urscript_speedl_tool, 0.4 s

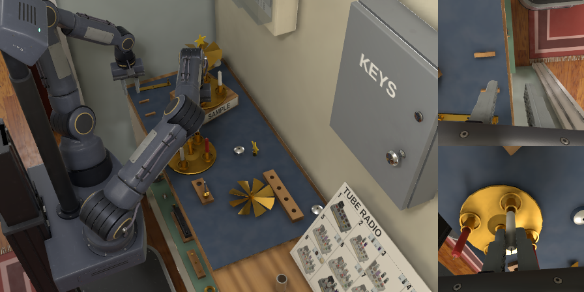R -113 1247 1312, 0 98 -18, 100 0 5, 12. L -351 1250 1465, 0 100 -1, -97 0 -24, 32. Base. Camera 1386, -2 73 69, 100 3 0

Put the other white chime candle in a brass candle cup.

speedl(in_tool([-0.003, 0.002, 0.001, 0.00, 0.00, 0.00]), a=5) # right
rq_move(240) # right
speedl(in_tool([0.000, 0.000, 0.000, 0.00, 0.00, 0.00]), a=5) # left
rq_move(180) # left
set_base([0.000, 0.000, 0.000])
